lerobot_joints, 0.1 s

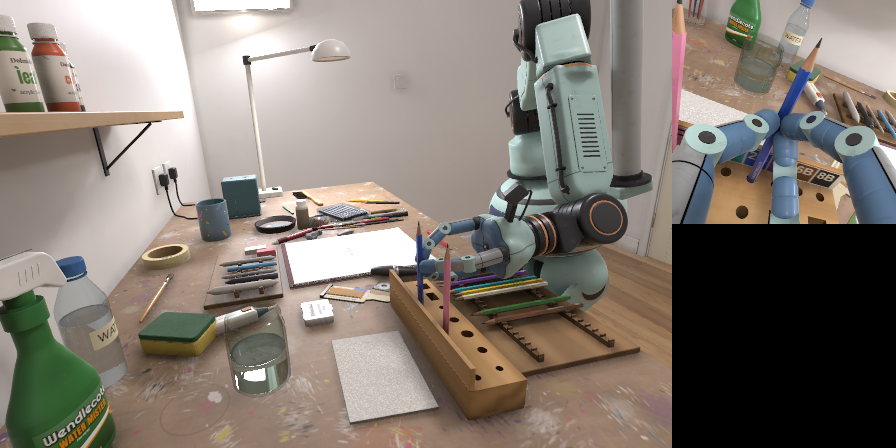R joints -59 54 96 60 -79 72, 467 454 109, 99 0 -11, -2 -99 -13, 3, tips 0 -12 149, 6 3 146, -7 5 147. Torso joints 194. Base. Camera 669 903 328, -16 -94 -30, -98 19 -7
{"j1.pos": -58.6, "j2.pos": 54.4, "j3.pos": 95.6, "j4.pos": 60.4, "j5.pos": -78.9, "j6.pos": 71.9, "grip.pos": 2, "thumb_x.pos": 0.0, "thumb_y.pos": -12.4, "thumb_z.pos": 148.6, "index_x.pos": 6.0, "index_y.pos": 2.9, "index_z.pos": 145.9, "middle_x.pos": -7.1, "middle_y.pos": 5.1, "middle_z.pos": 146.6, "t1.pos": 193.9, "forward.pos": 0.0, "left.pos": 0.0, "turn_left.pos": 0.0}

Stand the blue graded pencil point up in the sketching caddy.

{"j1.pos": -58.6, "j2.pos": 54.9, "j3.pos": 95.4, "j4.pos": 60.3, "j5.pos": -79.0, "j6.pos": 72.1, "grip.pos": 0, "thumb_x.pos": 0.0, "thumb_y.pos": -5.9, "thumb_z.pos": 145.7, "index_x.pos": 0.5, "index_y.pos": -3.5, "index_z.pos": 141.6, "middle_x.pos": -5.4, "middle_y.pos": 3.3, "middle_z.pos": 145.5, "t1.pos": 193.9, "forward.pos": 0.1, "left.pos": 0.0, "turn_left.pos": 0.0}
